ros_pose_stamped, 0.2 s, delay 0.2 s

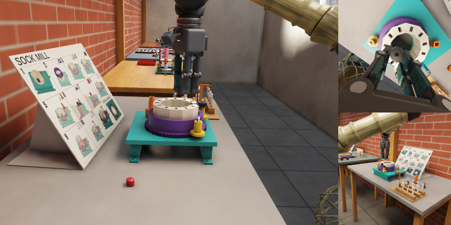R 636 -14 184, 1 0 -100, 47 -88 0, 25. Base. Camera 657 751 346, 3 -95 -30, -100 -4 3
pose: {position: {x: 0.6357, y: -0.0139, z: 0.1837}, orientation: {x: -0.970, y: -0.241, z: -0.003, w: 0.002}}
gripper: {position: 0.0249}
base: {forward: 0.0000, left: 0.0000, turn_left: 0.000}

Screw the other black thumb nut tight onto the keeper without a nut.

pose: {position: {x: 0.5962, y: 0.0346, z: 0.1587}, orientation: {x: -0.907, y: -0.421, z: -0.001, w: 0.004}}
gripper: {position: 0.0154}
